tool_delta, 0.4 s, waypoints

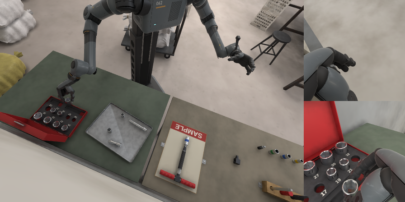R -426 781 409, 9 81 -58, -100 8 -4, 14, tips 16 24 123, 25 64 125, 6 45 63, -14 43 57. L 551 512 547, -69 -17 -70, -72 20 66, 96, tips 17 13 122, 29 -106 124, 6 -107 125, -18 -107 121. Base. Camera 854, 10 87 48, 99 -11 0

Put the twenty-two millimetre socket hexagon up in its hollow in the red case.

R510594499501500500486t502510498i499489497m500500500r500499500 L500500500 B500500500
